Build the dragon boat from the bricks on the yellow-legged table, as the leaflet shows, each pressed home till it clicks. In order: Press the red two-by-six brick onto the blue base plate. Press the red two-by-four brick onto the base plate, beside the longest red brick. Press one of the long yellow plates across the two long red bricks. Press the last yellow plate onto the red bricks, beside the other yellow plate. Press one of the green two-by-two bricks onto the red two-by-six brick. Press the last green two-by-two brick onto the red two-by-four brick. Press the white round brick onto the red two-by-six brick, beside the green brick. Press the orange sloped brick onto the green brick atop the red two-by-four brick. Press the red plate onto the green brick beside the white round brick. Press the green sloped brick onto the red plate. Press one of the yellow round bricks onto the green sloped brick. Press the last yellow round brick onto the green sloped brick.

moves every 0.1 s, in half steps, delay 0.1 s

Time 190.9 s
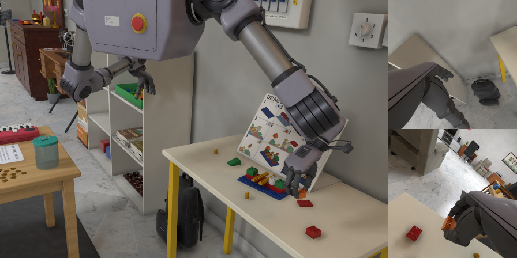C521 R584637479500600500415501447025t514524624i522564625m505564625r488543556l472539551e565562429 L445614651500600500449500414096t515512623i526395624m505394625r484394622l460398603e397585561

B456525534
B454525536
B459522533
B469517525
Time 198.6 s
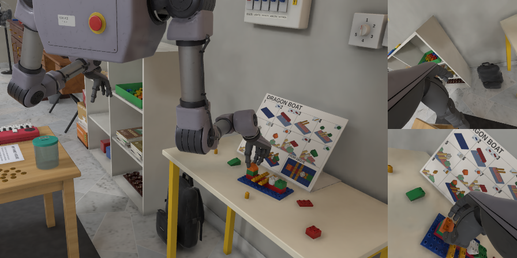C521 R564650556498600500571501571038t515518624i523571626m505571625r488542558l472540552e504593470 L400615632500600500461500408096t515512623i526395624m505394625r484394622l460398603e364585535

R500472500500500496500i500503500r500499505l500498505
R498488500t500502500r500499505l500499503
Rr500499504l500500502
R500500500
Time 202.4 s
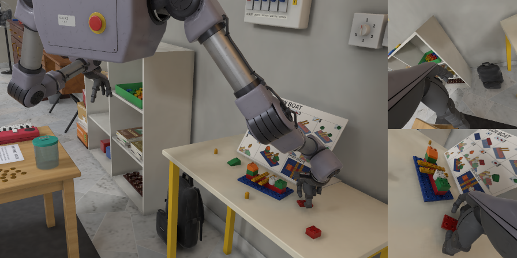C521 R603668514500600500508500600026t515518608i523575610m505543574r489540566l473538559e548574451 L400615632500600500461500408096t515512623i526395624m505394625r484394622l460398603e364585535

R500506498
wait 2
Rt500503500i500499500
Rt500506500i500495500
hold
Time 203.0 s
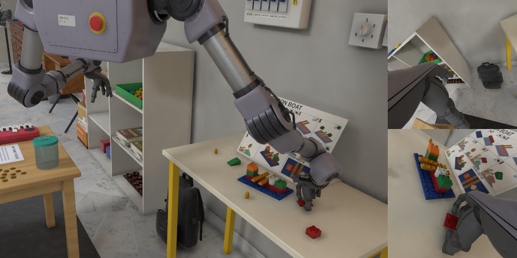C521 R603670514500600500508500600025t516519608i523575609m505543574r489540566l473538559e548575453 L401615632500600500461500408096t515512623i526395624m505394625r484394622l460398603e364585535

R500502500
Ri500496500
Ri500496500
Rt500501501i500496501
Rt500498500i500500501
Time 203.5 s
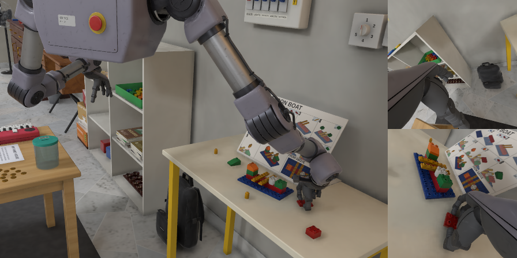C521 R603670514500600500508500600017t516524608i523568609m505543574r489540566l473538559e548575453 L401615632500600500461500408096t515512623i526395624m505394625r484394622l460398603e364585535

Rt500501500i500499500m500500499r500500499l500500499
Rt500504498i500497498m500500497r500500497l500500497
Rt501506499i500495498
Rm500500497r500500497
Rt500506499i499494498m500500497r500500497l500500498
Rm500500497l500500498
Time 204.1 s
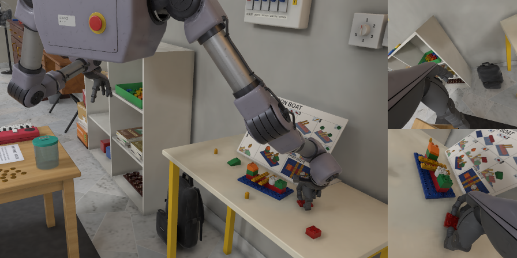C521 R603670514500600500508500600015t516525608i523566609m505543571r489540563l473538557e548575454 L401615632500600500461500408096t515512623i526395624m505394625r484394622l460398603e364585535

Rm500500497r500500497l500500498
R500500500t501506499m500500497r500500497l500501498
R500494500m500500497l500501498
R498486500m500500497r500501497l500501498
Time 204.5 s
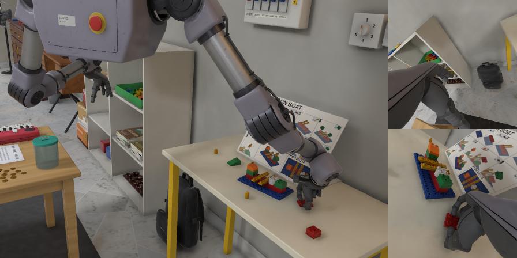C521 R603670514500600500508500600015t515525608i523566609m505544567r489540559l473538554e548575453 L401615632500600500461500408096t515512623i526395624m505394625r484394622l460398603e364585535

R496464504498506500500
R491444509498514500500t501507498i499493499m500501498l500501498
R479442521496530502500r500501499
R470454532496546502500
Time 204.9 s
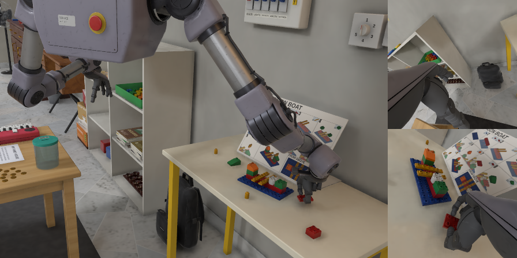C521 R602662515500600499513501599014t515525609i523566609m505544564r488541557l473539552e548573446 L401615632500600500461500408096t515512623i526395624m505394625r484394622l460398603e364585535

R460464541496556502500
R459472543494562502500
R461482545494564502500
R461490547494566502500
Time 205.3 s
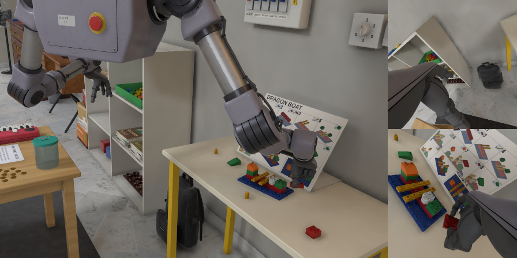C521 R595654522497600495549506587015t515525609i523565610m505545563r488542556l472540551e538578442 L400615632500600500461500408096t515512623i526395624m505394625r484394622l460398603e364585535

R464500540496556502500
R472510530496542502500
R485514517496526500500
R495512508
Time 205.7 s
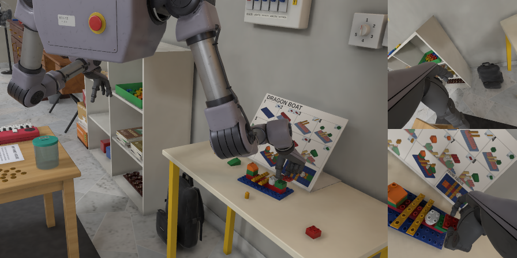C521 R587654530493600494579509560015t515525609i523565610m505545563r488542556l472540551e526587452 L400614632500600500461500408096t515512623i526395624m505394625r484394622l460398603e364585535

R498508500
hold
hold
hold
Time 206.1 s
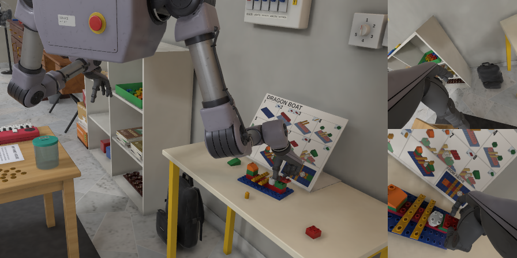C521 R586655531493600494582509556015t515525609i523565610m505545563r488542556l472540551e524588455 L401615632500600500461500408096t515512623i526395624m505394625r484394622l460398603e364585535

R502502500518498497500
R502504498532498494500
R500506494524498495500
R498506498
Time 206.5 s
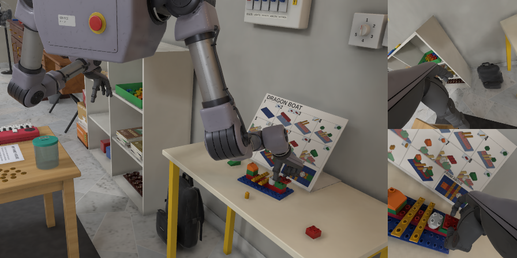C521 R587656531496600507582500557015t515525609i523565610m505545563r488542556l472540551e523587450 L401615632500600500461500408096t515512623i526395624m505394625r484394622l460398603e364585535

R500504504
R500506500
hold
Rt502507497i500493496m500501499r500501500l500501500
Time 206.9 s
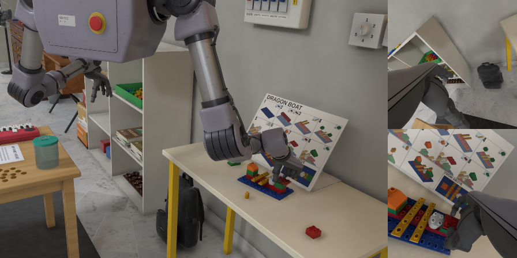C521 R587657532496600509582498558015t515525609i523565610m505545563r488542556l472540551e523587449 L401615632500600500461500408096t515512623i526395624m505394625r484394622l460398603e364585535

hold
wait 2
R498508500t502508498i499491496
R498514498t502513495i499487493m500499501
R498516498498500504500t503515495i499486493
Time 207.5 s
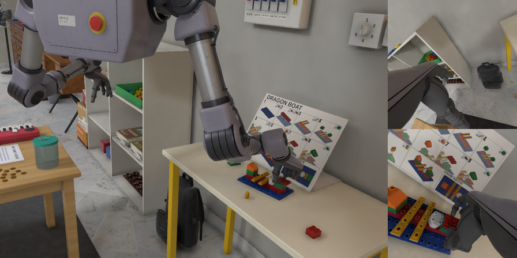C521 R587657532496600509582498558015t515525608i523566609m505545563r488543556l472541551e523587449 L401615632500600500461500408096t515512623i526395624m505394625r484394622l460398603e364585535

R496516496496500506500t503516494
R498516496495500508500t503515495
R498520496493500510500m500500499
R498520496491500513500
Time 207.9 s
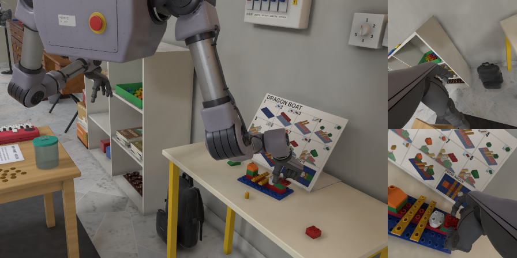C521 R587658532493600507581502558015t515525608i523566609m505545563r488543556l472541551e524587450 L401615632500600500461500408096t515512623i526395624m505394625r484394622l460398603e364585535

R496520494491500513500
R496518494
R496516494498500502500
R496508494505502490500
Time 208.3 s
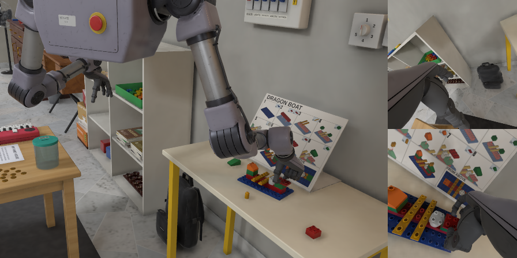C521 R587658532486599503581509558016t515524608i523565608m505545562r488543556l472541551e526587453 L401615632500600500461500408096t515512623i526395624m505394625r484394622l460398603e364585535

R496500496513502481500
R496500496511502483500
hold
Rt502515495i499484492
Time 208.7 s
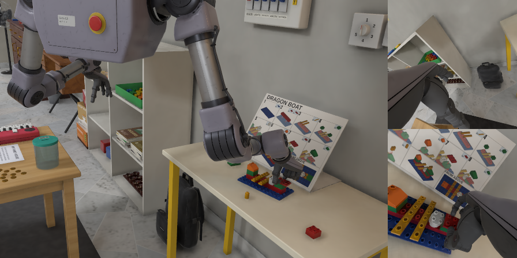C521 R587658531496600509582498557015t515526608i523566610m505545562r488543556l472541551e523587450 L400615632500600500461500408096t515512623i526395624m505394625r484394622l460398603e364585535

hold
R498502500t501511497i499488494
R498500500t501504499i500496498
Rt500499500i500501500
R500500500
Rt500498500i500501500
R500498500t500498500i500502500
R500492500t500496500i500504500
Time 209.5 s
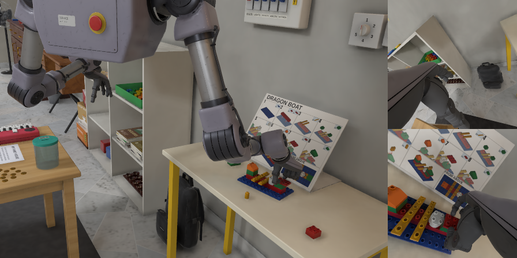C521 R587658531496600509582498557016t515525608i523567610m505545562r488543556l472541551e522587449 L400615632500600500461500408096t515512623i526395624m505394625r484394622l460398603e364585535

R500472500t500496500i500505500m500499504r500499504l500499503
R500448500m500498507r500499505l501498505
R498420496496500500500m500499509r500499505l501498506
R494408492492500499500r500499505l500498505
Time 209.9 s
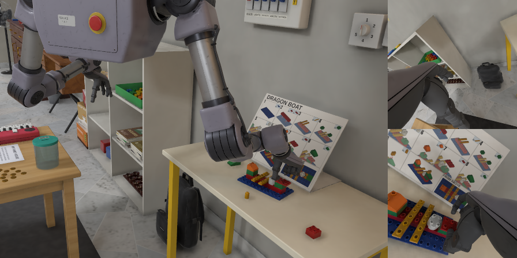C521 R586652531497600509582497557022t515521608i523572610m505543566r488542559l472539554e524586446 L400615632500600500461500408096t515512623i526395624m505394625r484394622l460398603e364585535

R487432485488500497500m500501505r500499505
R481466483486500495500r500499504l500500502
R487490489r500499502l500500501
R494498496l500500501
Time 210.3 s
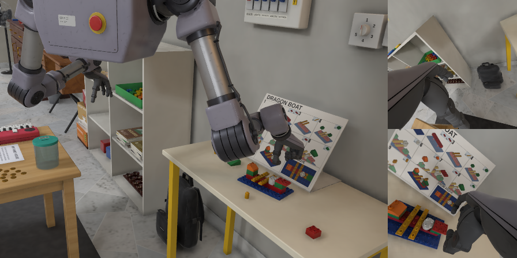C521 R584638528499600502582500557023t515520608i523572610m505543574r489541565l473538559e526583441 L401615632500600500461500408096t515512623i526395624m505394625r484394622l460398603e364585535

hold
hold
B501499501
B504497510
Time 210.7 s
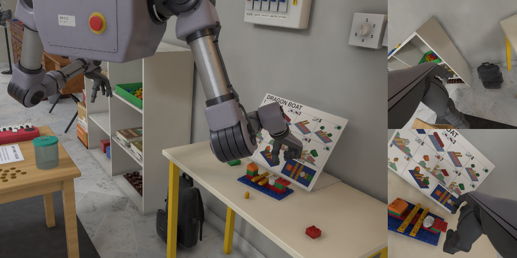C521 R583637528500600500582500557023t515520608i523572610m505544574r489540566l473538559e526583441 L401615632500600500461500408096t515512623i526395624m505394625r484394622l460398603e364585535

B509492526
B514487543
B519483556
B522481563
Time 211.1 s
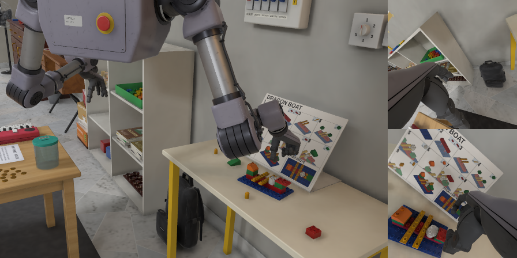C521 R584637539500600500578500563023t515520608i523572610m505544574r489540566l473538559e533583448 L394615631500600500468500405096t515512623i526395624m505394625r484394622l460398603e364585532

B522481564
B520483558
B515486544
B509491527
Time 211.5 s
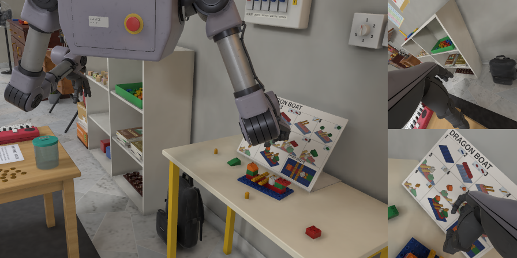C521 R582637570500600500565500576023t515520608i523572610m505544574r489540566l473538559e548583472 L379614625500600500485500401096t515512623i526395624m505394625r484394622l460398603e367585522

hold
hold
hold
hold
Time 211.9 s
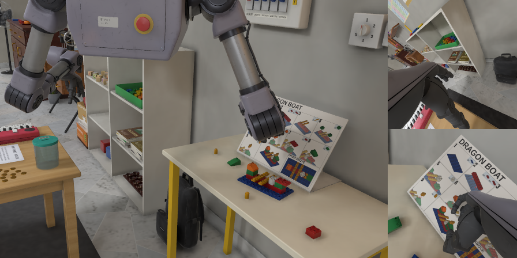C521 R580637578499600500561500579023t515520608i523572610m505544574r489540566l473538559e551583478 L375615623500600500490500400096t515512623i526395624m505394625r484394622l460398603e369585520

hold
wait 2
Rt501500501
Rt500497506i500505507m500500507
Rt500488514i501517515m500506526
